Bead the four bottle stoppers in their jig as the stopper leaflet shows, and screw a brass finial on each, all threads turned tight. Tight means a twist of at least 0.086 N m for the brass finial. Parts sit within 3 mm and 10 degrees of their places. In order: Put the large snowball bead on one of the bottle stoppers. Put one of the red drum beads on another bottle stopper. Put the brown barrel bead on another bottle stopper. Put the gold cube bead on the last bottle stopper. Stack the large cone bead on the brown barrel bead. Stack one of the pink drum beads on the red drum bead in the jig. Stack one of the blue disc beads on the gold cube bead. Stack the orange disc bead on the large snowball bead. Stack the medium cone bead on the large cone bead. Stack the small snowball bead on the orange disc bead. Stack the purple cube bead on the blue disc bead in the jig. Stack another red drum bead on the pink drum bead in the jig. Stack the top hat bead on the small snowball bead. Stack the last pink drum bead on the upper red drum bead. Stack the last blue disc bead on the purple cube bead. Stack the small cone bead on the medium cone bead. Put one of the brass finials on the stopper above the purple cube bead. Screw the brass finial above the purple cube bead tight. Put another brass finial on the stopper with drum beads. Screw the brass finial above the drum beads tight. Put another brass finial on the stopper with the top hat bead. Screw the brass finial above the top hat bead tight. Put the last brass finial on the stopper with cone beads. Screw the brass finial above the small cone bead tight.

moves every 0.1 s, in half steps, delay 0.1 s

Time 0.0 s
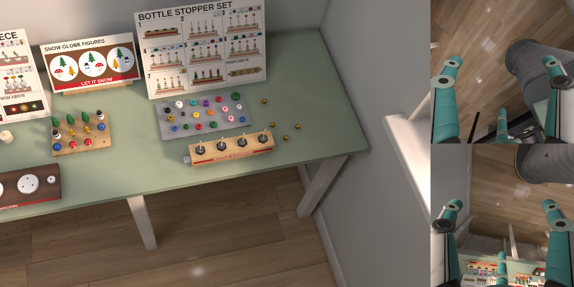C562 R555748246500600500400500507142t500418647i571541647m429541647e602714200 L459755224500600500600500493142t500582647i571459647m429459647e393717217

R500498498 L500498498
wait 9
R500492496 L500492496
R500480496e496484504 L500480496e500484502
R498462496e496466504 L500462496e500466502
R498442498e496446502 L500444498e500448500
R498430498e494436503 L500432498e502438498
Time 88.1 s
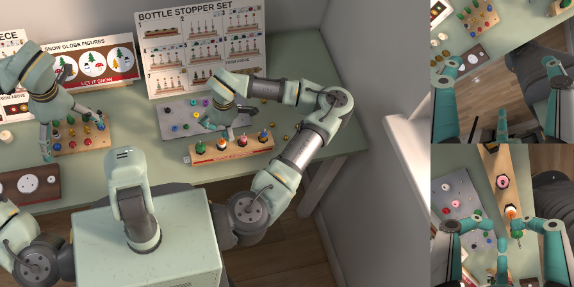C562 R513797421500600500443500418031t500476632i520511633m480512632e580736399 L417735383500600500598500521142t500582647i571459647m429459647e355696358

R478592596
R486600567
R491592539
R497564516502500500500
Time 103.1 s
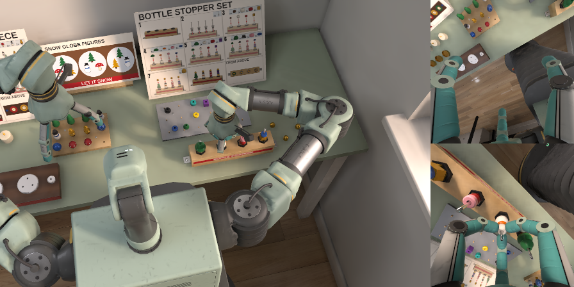C562 R515806414501600500408501461014t500485633i513507633m487507632e583744397 L417735383500600500598500521142t500582647i571459647m429459647e355696358

hold
Ri502501500
Rm499501500
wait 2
R500472498t500497500i503502500m497502500
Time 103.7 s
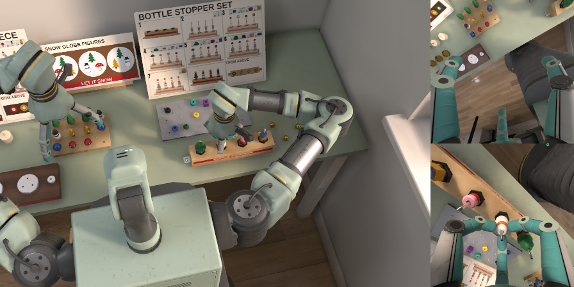C562 R515806414501600500408501461021t500481633i516509633m484509632e583744397 L417735383500600500598500521142t500582647i571459647m429459647e355696358

R498448502
R492438523
R486448545500502500500
R480478574500510500500
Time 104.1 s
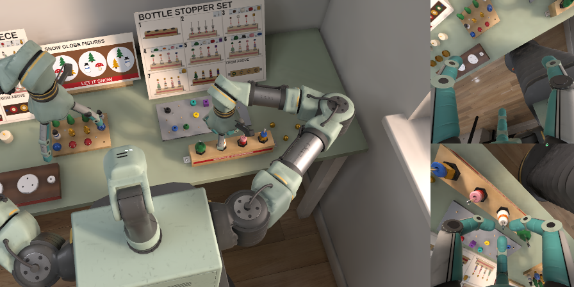C562 R515799416501600500408501461027t500478633i519511633m481511632e582741397 L417735383500600500598500521142t500582647i571459647m429459647e355696358

R476508590500518500500
R473534603500522500500
R471550607500524500500e441522539
R471556607500522500500
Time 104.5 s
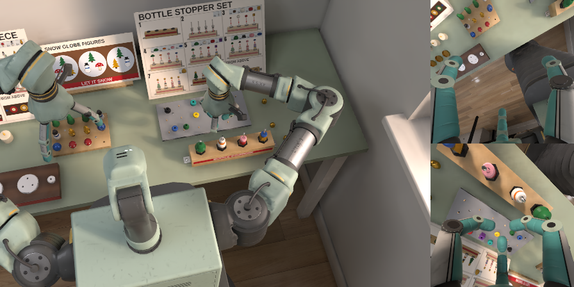C562 R511801430500600499405500469027t500478632i519511633m481511632e576741402 L417735383500600500598500521142t500582647i571459647m429459647e355696358

R471558607502522500500
R471558607502520500500
R473558605502520500500
R476550590502516500500
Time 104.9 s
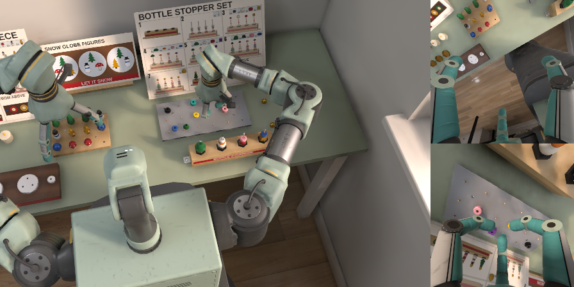C562 R506810448500600499402500481027t500478632i519511633m481511632e565745408 L417735383500600500598500521142t500582647i571459647m429459647e355696358

R480540574504514500500
R488524545
hold
R499502506
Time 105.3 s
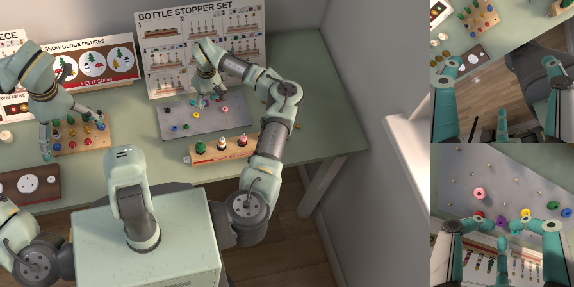C562 R502817460501600499401501488027t500478632i519511633m481511632e554749412 L417735383500600500598500521142t500582647i571459647m429459647e355696358

hold
hold
hold
R500512500500498500500
R500526500
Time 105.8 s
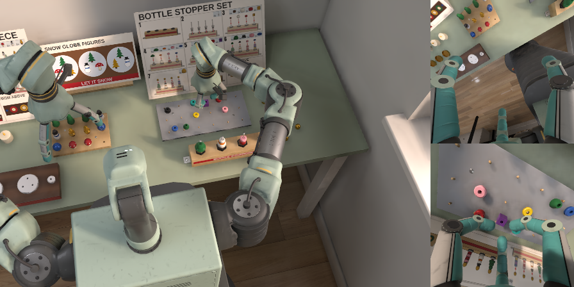C562 R502817460501600500401501489027t500478632i519511633m481511632e554750412 L417735383500600500598500521142t500582647i571459647m429459647e355696358

R500536498
R502536498500498500500
R500524498
hold
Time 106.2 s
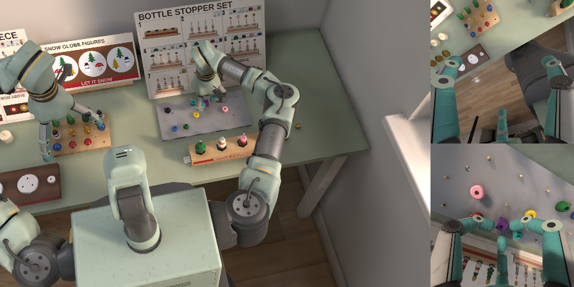C562 R502822461501600500401501488027t500478632i519511633m481511632e553752412 L417735383500600500598500521142t500582647i571459647m429459647e355696358

hold
Rt500505500i496498500m504498500
Rt500506500i496497500
Ri496497500m504498500
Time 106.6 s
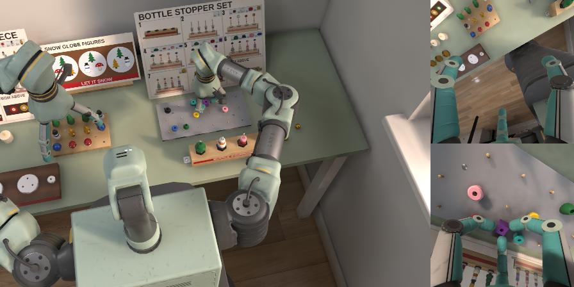C562 R502824461501600500401501487026t500479633i518511633m482510632e552753412 L417735383500600500598500521142t500582647i571459647m429459647e355696358

Rt500504500i496497500m504498500
Rt500500499i498499498m502499499
Rt500502498i495498497m504497497
Rt500504497i493496495m507496495
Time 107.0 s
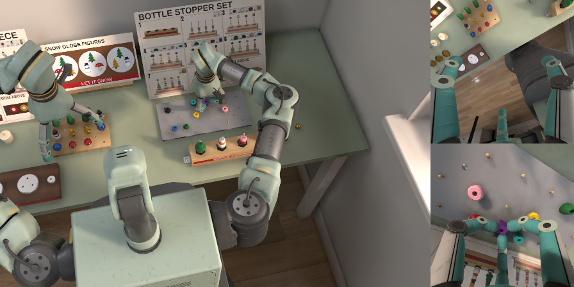C562 R502824461501600500401501487019t500483633i515509633m485509633e552753412 L417735383500600500598500521142t500582647i571459647m429459647e355696358

Rt500504497
hold
hold
R502486498
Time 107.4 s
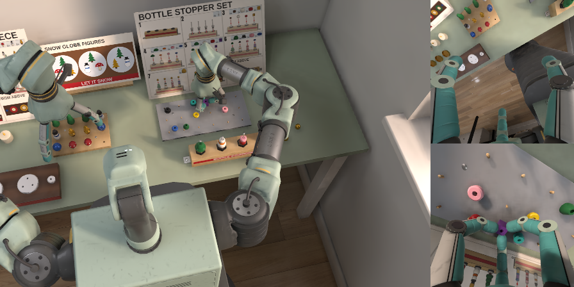C562 R502824461501600500401501487017t500484631i515508632m485508632e552753412 L417735383500600500598500521142t500582647i571459647m429459647e355696358

R504474496
R515448487500500502500
R528428472
R550418454500498502500
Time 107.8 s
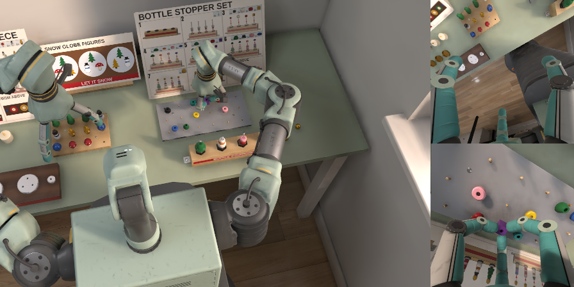C562 R503820460500600500401500487017t500484631i515508632m485508632e554752412 L417735383500600500598500521142t500582647i571459647m429459647e355696358

R569420436500494500500
R584430424500490500500
R589438418500488500500
R593442416498486500500
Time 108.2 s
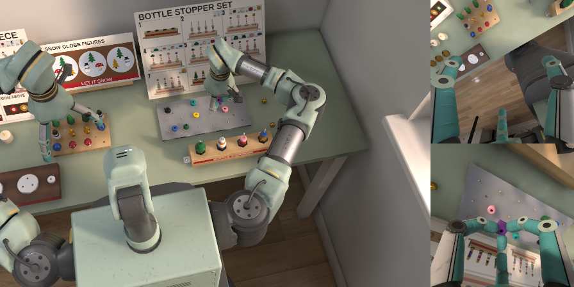C562 R514808450500600501401500484017t500484631i515508632m485508632e567745407 L417735383500600500598500521142t500582647i571459647m429459647e355696358

R593446414498488500500
R593446414498488498500
R593446412498490498500
R593446414500490498500
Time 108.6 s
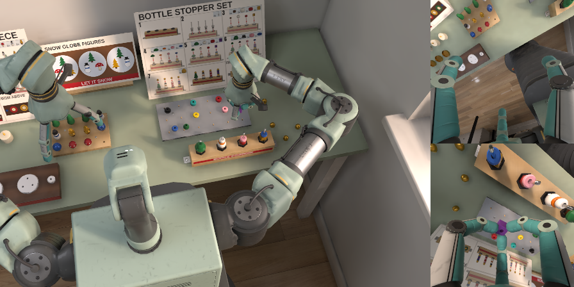C562 R530799437500600500403500477017t500484631i515508632m485508632e584739396 L417735383500600500598500521142t500582647i571459647m429459647e355697358

R591448416500490500500
R580454425500490500500
R565462438498492500500
R541474458
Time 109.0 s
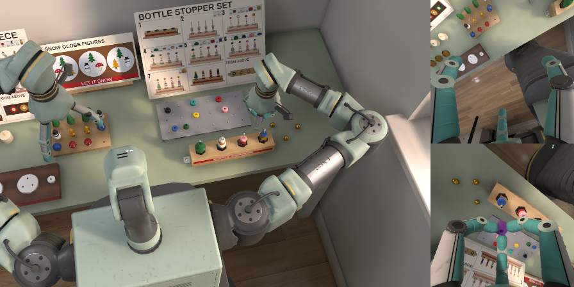C562 R544791425500600501404500472017t500484631i515508632m485508632e598735381 L417735383500600500598500521142t500582647i571459647m429459647e355697358

hold
hold
hold
hold
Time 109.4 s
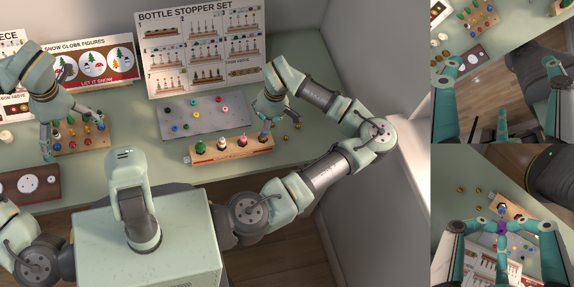C562 R548789421500600500405500470017t500484631i515508632m485508632e602734375 L417735383500600500598500521142t500582647i571459647m429459647e355697358

Rt500502499i493497495m507498496
hold
hold
hold
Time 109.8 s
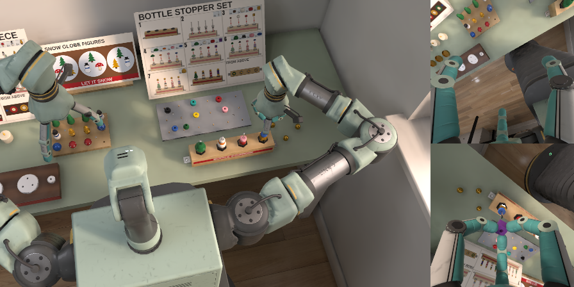C562 R548789421500600500405500470017t500484632i515508632m485508632e602734375 L417735383500600500598500521142t500582647i571459647m429459647e355697358

R498508498500496500500
R496518498500494500500
R496528498500494500500
R498530498
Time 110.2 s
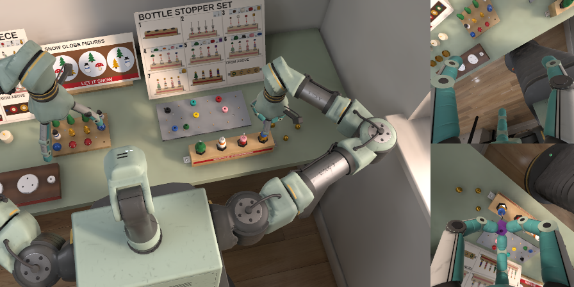C562 R548791421500600500405500468017t500484632i515508632m485508632e602735375 L417735383500600500598500521142t500582647i571459647m429459647e355697358

R498528498
R500522498
R498516498
R498514496
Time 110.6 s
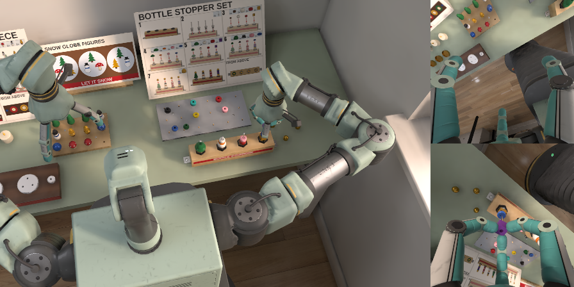C562 R548796421500600500405500467017t500484632i515508632m485508632e602736376 L417735383500600500598500521142t500582647i571459647m429459647e355697358

R498524496
R498536496
R500542498
R500538498t500502499i495498497m505498497
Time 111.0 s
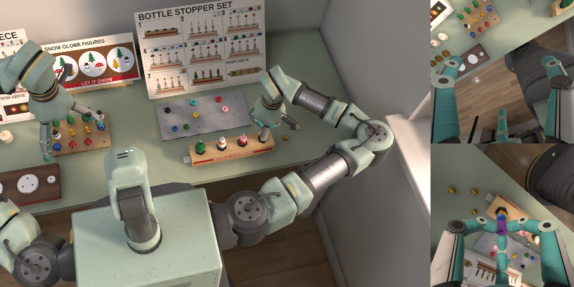C562 R548802421500600500405500467017t500484632i515508632m485508632e601738376 L417735383500600500598500521142t500582647i571459647m429459647e355697358

R500524498t500501500i498499499m502499499
Rt500499500i501500500m499500500
Rt500498500i502501500m498501500
Rt500496500i503502500m497502500
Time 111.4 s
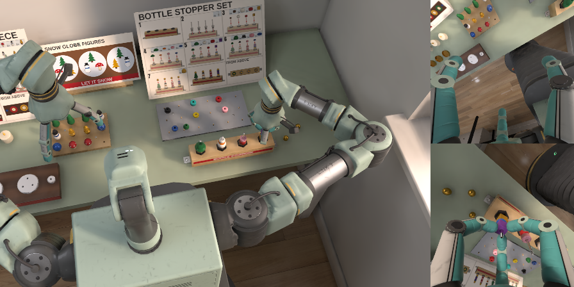C562 R548805421500600500405500467019t500483632i516508632m484508632e601740376 L417735383500600500598500521142t500582647i571459647m429459647e355697358

hold
hold
Rt500499500i501501500m499501500
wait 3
R498476498
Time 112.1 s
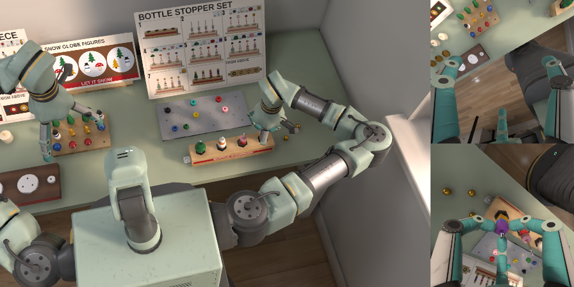C562 R548805421500600500405500467027t500479632i519510632m481510632e601740376 L417735383500600500598500521142t500582647i571459647m429459647e355697358

R496456500t500501500i499500500m501500500
R480444522t500500501
R462452545e466482553
R442480571500510500500
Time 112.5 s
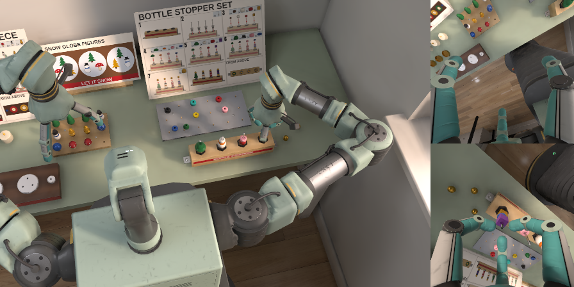C562 R547799423500600500405500467026t500479633i518511632m482510632e601738376 L417735383500600500598500521142t500582647i571459647m429459647e355697358

R431510586500522500500
R424538595500528500500
R420552597502526500500
R418558599502524500500
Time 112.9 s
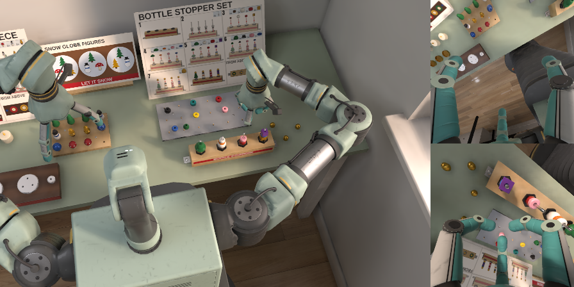C562 R536801437500600499403499478026t500479633i518510632m482510632e591738389 L417735383500600500598500521142t500582647i571459647m429459647e355696358

R418560599502522500500
R420560601502522500500
R420560599502522500500
R429552588502520500500
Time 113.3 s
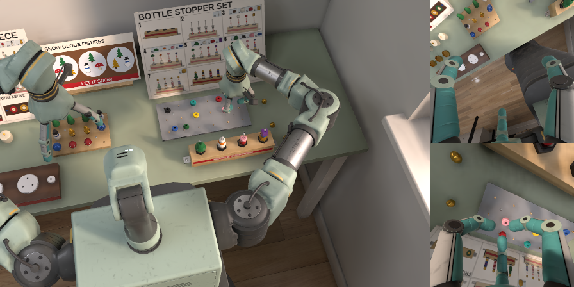C562 R523811453500600499400500490026t500479633i518510632m482510632e575744402 L417735383500600500598500521142t500582647i571459647m429459647e355696358

R442542571502516500500
R464526545502510500500
R482512522502506500500
hold
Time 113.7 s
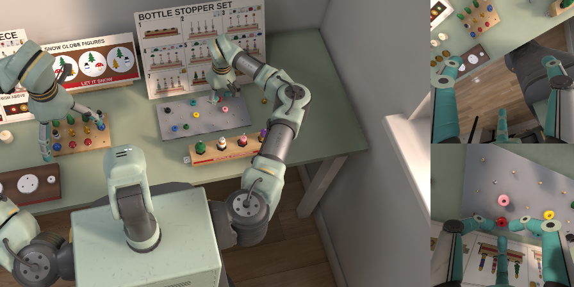C562 R514818465500600499400500499026t500479633i518510632m482510632e559749410 L417735383500600500598500521142t500582647i571459647m429459647e355696358

hold
hold
hold
R500510498
R500524500
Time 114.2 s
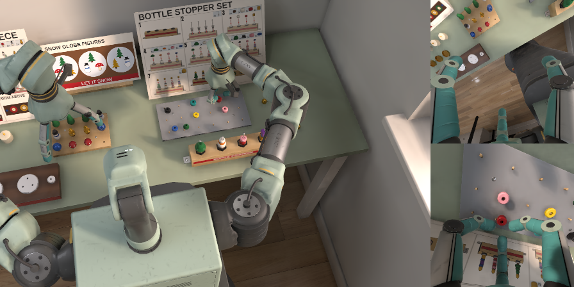C562 R513819465500600500400500500026t500479633i518510632m482510632e558750411 L417735383500600500598500521142t500582647i571459647m429459647e355696358

R500534500
R500534500
R500524498
hold
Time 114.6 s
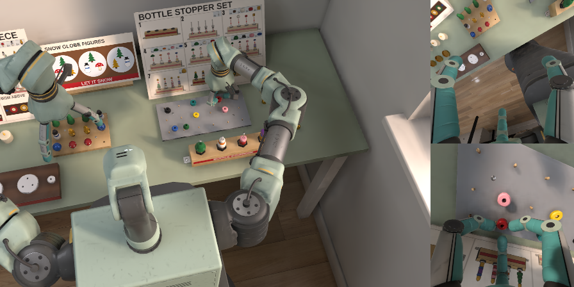C562 R513823465500600500400500500026t500479633i518510632m482510632e557753411 L417735383500600500598500521142t500582647i571459647m429459647e355696358

hold
Rt500504499i497498500m503498500
Rt500505499i496498500m504498500
Rt500505500i496497500m504498500
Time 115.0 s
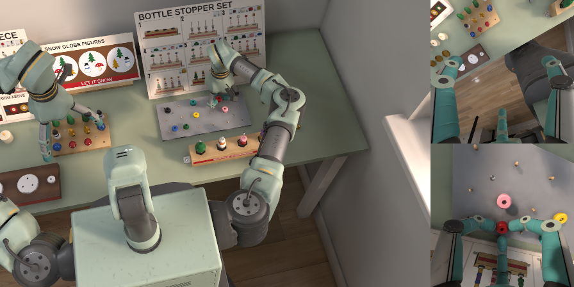C562 R513825465500600500400500500024t500480633i517510632m483510632e557754410 L417735383500600500598500521142t500582647i571459647m429459647e355696358

Rt500504500i496497500m504498500
Rt500501500i500500501m504498500
Rt500498500i501500500m504498500
Rt500500499i498499498m501499499
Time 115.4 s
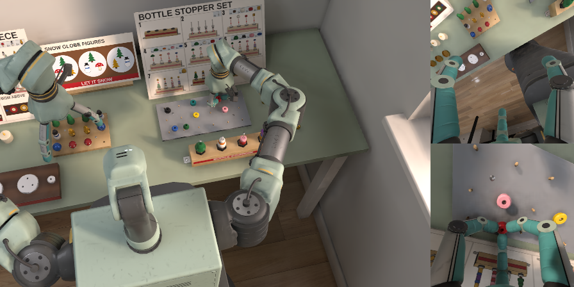C562 R513825465500600500400500500015t500484633i514508633m487508633e557754410 L417735383500600500598500521142t500582647i571459647m429459647e355696358

Rt500503498i495497497m503498497
R500498496i494497497
Rt500503499i496497498
Ri495497498
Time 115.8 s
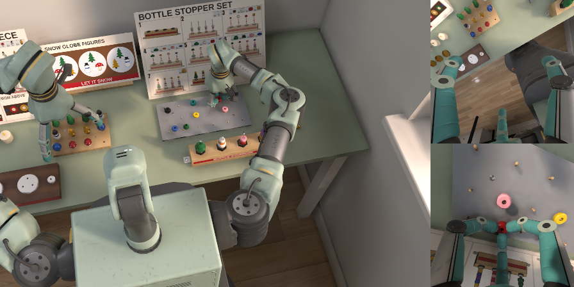C562 R513825465500600500400500500015t500484632i514508632m488507632e557754410 L417735383500600500598500521142t500582647i571459647m429459647e355696358

Rt500504498i495496497m504498497
hold
Rm505498497
hold
R500492498
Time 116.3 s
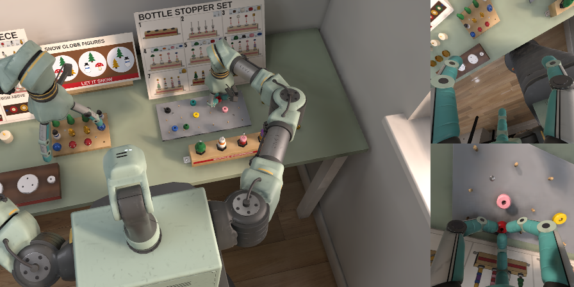C562 R513825465500600500400500500014t500484632i513508633m488507632e557754410 L417735383500600500598500521142t500582647i571459647m429459647e355696358

R500484498
R503462490
R508436473
R518416448502502500500
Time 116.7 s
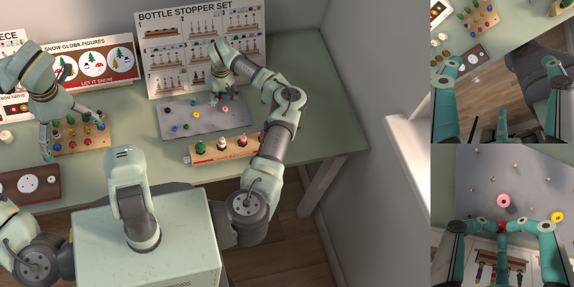C562 R513822465500600500400500500014t500484632i513508633m488507632e557753410 L417735383500600500598500521142t500582647i571459647m429459647e355696358

R529412421500506500500
R537418398500510500500
R542426386498514500500t500505497i494495496
R542434380498516500500i493495495m506497497
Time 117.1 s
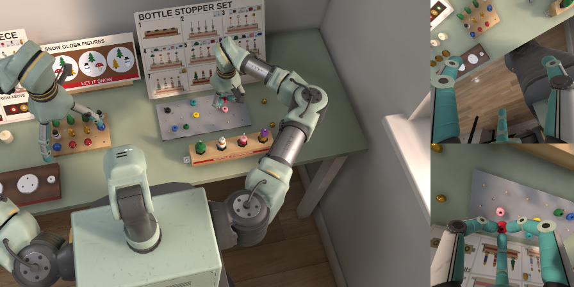C562 R518809453500600501400500503014t500484632i513508633m488507632e569746406 L417735383500600500598500521142t500582647i571459647m429459647e355696358

R544436378498514500500t500506497i493494495
R543438376498514500500m506497496
R543438376498512500500
R540444384498512500500
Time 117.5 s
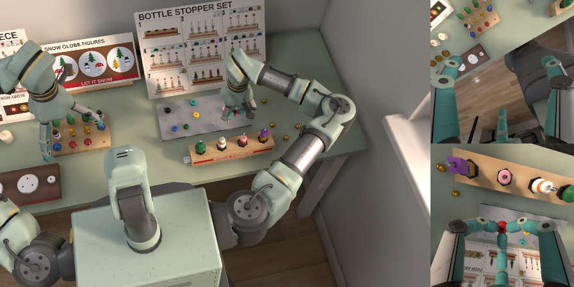C562 R525799434500600501401500511014t500484633i513508633m488507632e583741396 L417735383500600500598500521142t500582647i571459647m429459647e355696358

R533450399498510500500
R526464426498508498500
R514478457
hold
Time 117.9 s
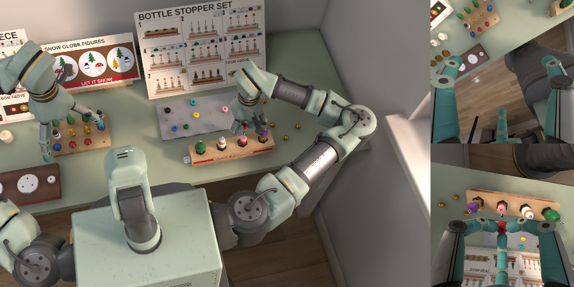C562 R531792419500600501401500516014t500484633i513508633m488507632e593738387 L417735383500600500598500521142t500582647i571459647m429459647e355696358

hold
hold
hold
hold
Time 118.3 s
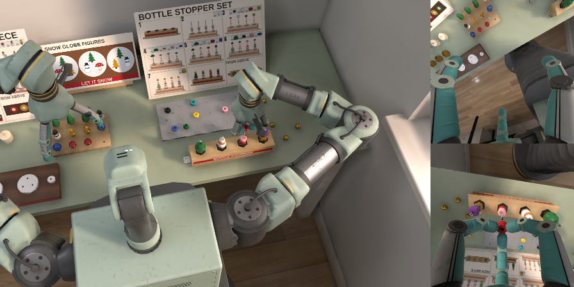C562 R532791418501600500401501517014t500484633i513508633m488507632e594738386 L417735383500600500598500521142t500582647i571459647m429459647e355696358

hold
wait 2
R498512498
R498526500e498510502
R498532500e498512502
